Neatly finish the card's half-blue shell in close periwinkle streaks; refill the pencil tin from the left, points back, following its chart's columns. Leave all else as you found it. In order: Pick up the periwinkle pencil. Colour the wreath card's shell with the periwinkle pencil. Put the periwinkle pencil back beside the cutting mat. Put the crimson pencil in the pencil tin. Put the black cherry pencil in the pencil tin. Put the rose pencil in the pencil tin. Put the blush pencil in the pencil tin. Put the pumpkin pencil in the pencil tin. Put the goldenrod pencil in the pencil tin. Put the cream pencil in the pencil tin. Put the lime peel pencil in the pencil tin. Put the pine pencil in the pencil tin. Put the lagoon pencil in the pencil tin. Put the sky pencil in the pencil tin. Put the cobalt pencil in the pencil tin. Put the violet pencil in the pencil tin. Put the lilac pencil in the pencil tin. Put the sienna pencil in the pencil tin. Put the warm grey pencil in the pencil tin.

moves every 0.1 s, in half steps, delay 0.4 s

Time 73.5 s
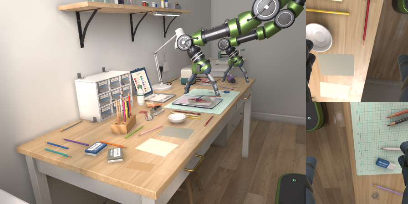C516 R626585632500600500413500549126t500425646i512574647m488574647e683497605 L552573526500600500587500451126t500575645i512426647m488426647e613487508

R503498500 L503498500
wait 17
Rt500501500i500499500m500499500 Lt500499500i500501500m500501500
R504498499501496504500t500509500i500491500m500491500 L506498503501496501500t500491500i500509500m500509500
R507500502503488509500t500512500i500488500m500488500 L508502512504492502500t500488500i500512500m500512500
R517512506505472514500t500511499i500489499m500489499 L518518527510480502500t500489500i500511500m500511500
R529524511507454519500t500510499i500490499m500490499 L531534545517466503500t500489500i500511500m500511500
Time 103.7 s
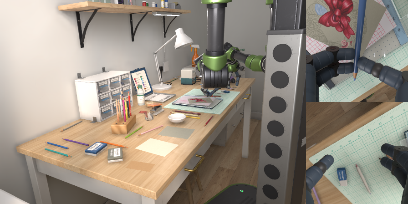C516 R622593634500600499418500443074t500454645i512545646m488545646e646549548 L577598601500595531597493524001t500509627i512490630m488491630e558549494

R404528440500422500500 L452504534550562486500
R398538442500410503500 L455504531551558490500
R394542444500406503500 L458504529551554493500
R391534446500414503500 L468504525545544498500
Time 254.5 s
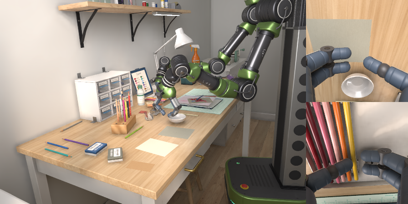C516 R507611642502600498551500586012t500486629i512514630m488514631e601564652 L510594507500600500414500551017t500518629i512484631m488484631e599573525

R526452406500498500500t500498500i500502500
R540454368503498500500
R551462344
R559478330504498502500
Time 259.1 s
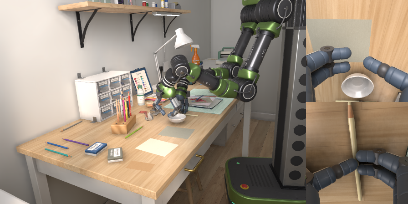C516 R532612562499600500548501588000t500492629i512508630m488507631e614568622 L510594507500600500414500551017t500518629i512484631m488484631e599573525

R501474501
R503468503
R504466510
R505464526
R506460561
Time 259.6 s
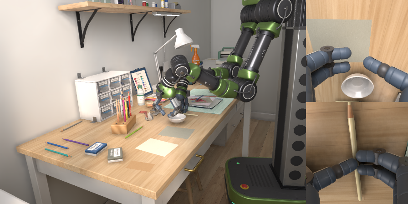C516 R532611562499600500548500588000t500492629i512507630m488507631e614568622 L510594507500600500414500551017t500518629i512484631m488484631e599573525

R503456599499500501500
R495458637497500506500
R485462661497500508500t500513491m500487491
R469474673497500511500
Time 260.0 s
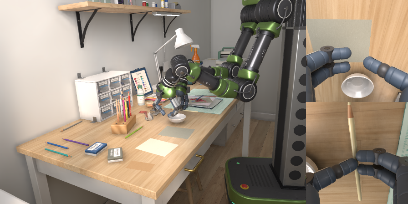C516 R532606564499600500548501588000t500492629i512507630m488507631e614568623 L510594507500600500414500551017t500518629i512484631m488484631e599573525

R452484676495502513500
R435494672493502513500
R424502669491502511500
R414508665488502508500
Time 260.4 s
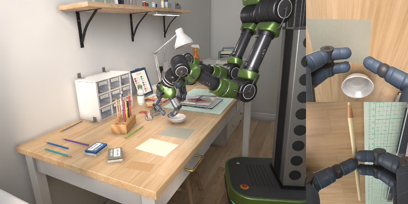C516 R531599586496600498548504588000t500492629i512507630m488507631e618572634 L510594507500600500414500551017t500518629i512484631m488484631e599573525

R410514660486502505500
R410516655482502504500
R417520645482502504500
R432522626483502502500
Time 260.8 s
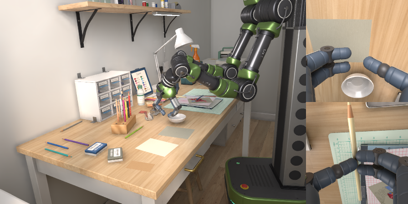C516 R519598614489599493549511587000t500492629i512507630m488507631e614572644 L510594507500600500414500551017t500518629i512484631m488484631e599573525

R448524602489502503500
R467524570493502501500
R482522542
R492516518
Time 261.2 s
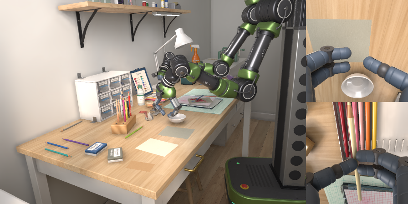C516 R504601638488598483549520585000t500492629i512507630m488507631e603565655 L510594507500600500414500551017t500518629i512484631m488484631e599573525

hold
R501502501
Ri500489493m500486490
hold
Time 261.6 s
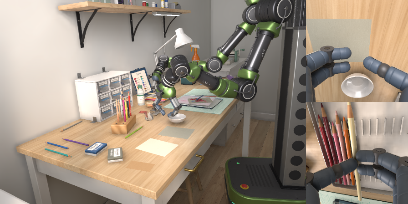C516 R498605650487597479550524583000t500492629i512507630m488507631e599561659 L510594507500600500414500551017t500518629i512484631m488484631e599573525

hold
R503506500
R504514499
R504522499
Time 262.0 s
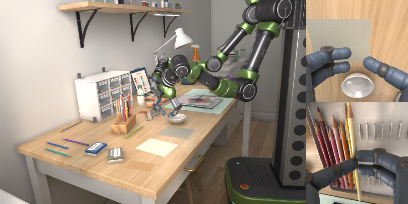C516 R498606650487597479550524583000t500492629i512507630m488507631e599561659 L510594507500600500414500551017t500518629i512484631m488484631e599573525

R503524500
R503520500
R503514500
R503508500
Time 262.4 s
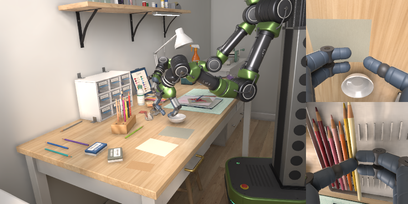C516 R498608650487597479550524583000t500492629i512507630m488507631e599561659 L510594507500600500414500551017t500518629i512484631m488484631e599573525

Rt500510493i500492495m500489492
Rt500503498i500497499m500496498
Rt500499500i500501500m500501500
Rt500498500i500502500m500502500
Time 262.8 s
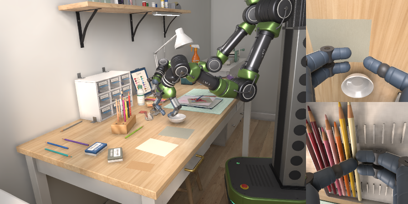C516 R498611650487597479550524583000t500492629i512507630m488507631e599562659 L510594507500600500414500551017t500518629i512484631m488484631e599573525

Rt500496500i500504500m500504500
Rt500494500i500506500m500507500
Ri500505500
Rt500497501
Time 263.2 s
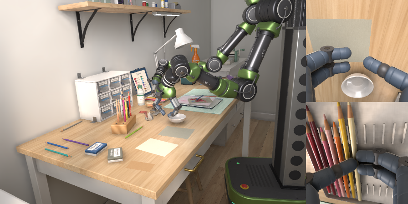C516 R498612650487597479550524583000t500491629i512508630m488508631e599562659 L510594507500600500414500551017t500518629i512484631m488484631e599573525

Ri500502500
hold
Rt500499500
hold
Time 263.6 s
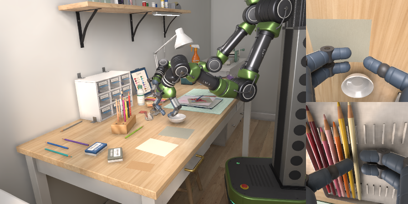C516 R498612650487597479550524583011t500486629i512513630m488514631e599562659 L510594507500600500414500551017t500518629i512484631m488484631e599573525

hold
hold
hold
hold
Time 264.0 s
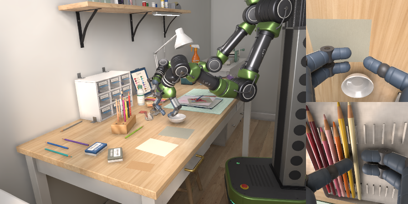C516 R498612650487597479550524583012t500485629i512514630m488514631e599562659 L510594507500600500414500551017t500518629i512484631m488484631e599573525

hold
R506490500501500501500 L494494500
R511480497508502503500 L486490497
R528470492520502506500 L466498491499500496500
R551464484532500511500t500498500i500502500m500502500 L445510480499500493500
R584464481541500517500 L419528464500498492500
R615464482545500521500i500502500 L399536449502498493500
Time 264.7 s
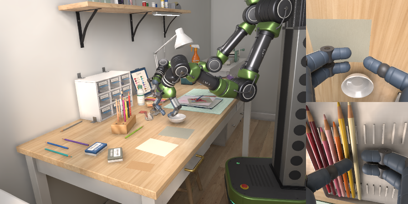C516 R498611650487597480550524583013t500485629i512514630m488514631e600562659 L509594507500600500414500551017t500518629i512484631m488484631e598573525

R640466488536502524500 L384536442503498500500
R654466500523500525500 L377530446504498507500
R661466518508502526500 L375520464504498516500
R660464538498500524500 L379512486504498521500
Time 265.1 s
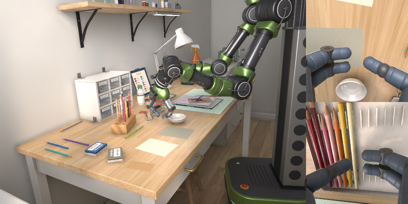C516 R507606648480598497549512586016t500483629i512516631m488516631e614572653 L499596503504600500414504551017t500518629i512484631m488484631e587566521

R646460557494502520500 L397508507504498521500
R623460571494500514500 L418508518502498517500
R590466577 L447512520
R558476575 L470516515
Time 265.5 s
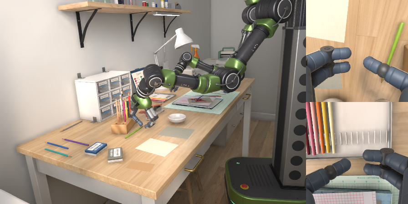C516 R532600649466593510548508587017t500483629i512516631m488516631e643581649 L479601495502600503413500550017t500518629i512484631m488484631e572553515

R530490560 L487512507500500503500
R515500541
R505504523
hold
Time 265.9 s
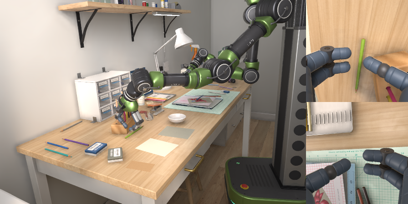C516 R551594660458591507547515587017t500483629i512516631m488516631e657582647 L466603497494600504413492549017t500518629i512484631m488484631e566546514

L504498502
hold
hold
hold
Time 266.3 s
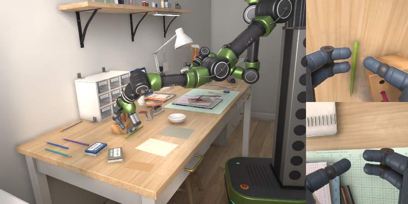C516 R553594666459591507547515587017t500483629i512516631m488516631e657582647 L464605497493600504413492549017t500518629i512484631m488484631e565545514

L503508503
L503522503
L503532506501502501500
L503534506
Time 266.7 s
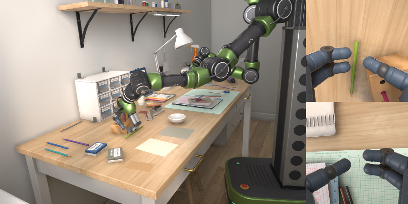C516 R553594667459591507547514587017t500483629i512516631m488516631e657582647 L464605497493600504413492549017t500518629i512484631m488484631e566545515

L503528503
L504520502
L503510500
L503504500
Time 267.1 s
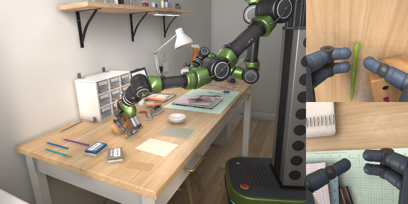C516 R553594667459591507547514587017t500483629i512516631m488516631e657582647 L464609498492600505414491550017t500518629i512484631m488484631e565545514

L501502501
hold
hold
Lt500496500i500505500m500504500
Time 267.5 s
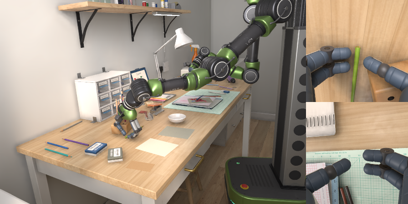C516 R553594667459591507547514587017t500483629i512516631m488516631e657582647 L464612498492600505414491550017t500518629i512484631m488484631e565544514

Lt500495500m500505500
Lt500495500i500506500m500505500
Lt500495500i500506500m500505500
Lt500495500i500506500m500505500
